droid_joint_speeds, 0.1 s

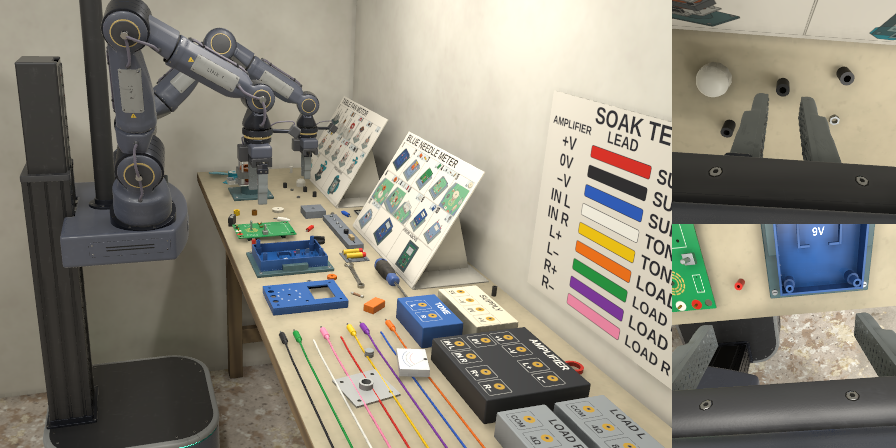R joints 6 -2 -2 121 -23 60 4, 321 -300 168, 0 0 -100, 0 -100 0, 110. L joints -6 48 -8 76 -16 58 9, 572 212 60, 0 0 -100, -1 -100 0, 24. Torso joints 477. Base. Camera 34 -1836 646, 28 90 -34, 96 -29 3

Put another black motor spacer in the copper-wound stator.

[0.00, 0.00, 0.00, 0.00, 0.00, 0.00, 0.00, 0.00, -0.08, 0.06, -0.17, 0.00, 0.14, -0.07, 0.61, 0.78, 0.000, 0.000, 0.000, 0.00]
